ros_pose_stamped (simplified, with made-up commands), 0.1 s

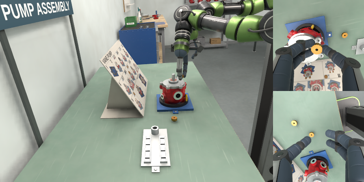R 295 -163 1011, 0 0 -100, -99 12 0, 30, tips 0 -24 146, 12 23 147, -12 23 146. L 321 134 1008, 2 -1 -100, 11 99 0, 14, tips 0 15 145, 12 -16 146, -12 -17 146. Base. Camera 280 959 1319, 26 -87 -41, -97 -24 -9
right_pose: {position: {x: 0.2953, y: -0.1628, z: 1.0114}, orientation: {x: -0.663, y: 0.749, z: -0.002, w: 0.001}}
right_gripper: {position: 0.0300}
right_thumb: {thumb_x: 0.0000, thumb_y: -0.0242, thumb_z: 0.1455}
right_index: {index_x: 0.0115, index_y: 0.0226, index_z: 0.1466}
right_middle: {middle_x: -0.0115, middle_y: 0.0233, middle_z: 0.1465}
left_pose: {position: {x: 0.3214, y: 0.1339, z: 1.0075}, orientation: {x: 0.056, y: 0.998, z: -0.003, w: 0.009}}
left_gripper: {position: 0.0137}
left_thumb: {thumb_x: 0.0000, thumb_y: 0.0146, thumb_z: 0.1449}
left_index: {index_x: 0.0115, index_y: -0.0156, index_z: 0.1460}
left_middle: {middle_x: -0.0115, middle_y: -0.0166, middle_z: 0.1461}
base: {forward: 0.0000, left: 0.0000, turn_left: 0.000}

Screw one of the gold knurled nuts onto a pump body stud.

right_pose: {position: {x: 0.2953, y: -0.1627, z: 1.0114}, orientation: {x: -0.663, y: 0.749, z: -0.002, w: 0.000}}
right_thumb: {thumb_x: 0.0000, thumb_y: -0.0244, thumb_z: 0.1459}
right_index: {index_x: 0.0115, index_y: 0.0225, index_z: 0.1466}
right_middle: {middle_x: -0.0115, middle_y: 0.0232, middle_z: 0.1465}
left_pose: {position: {x: 0.3223, y: 0.1346, z: 0.9913}, orientation: {x: 0.048, y: 0.999, z: 0.002, w: 0.002}}
left_gripper: {position: 0.0004}
left_thumb: {thumb_x: 0.0000, thumb_y: 0.0037, thumb_z: 0.1408}
left_index: {index_x: 0.0115, index_y: -0.0068, index_z: 0.1431}
left_middle: {middle_x: -0.0115, middle_y: -0.0069, middle_z: 0.1424}
base: {forward: 0.0002, left: 0.0001, turn_left: 0.000}
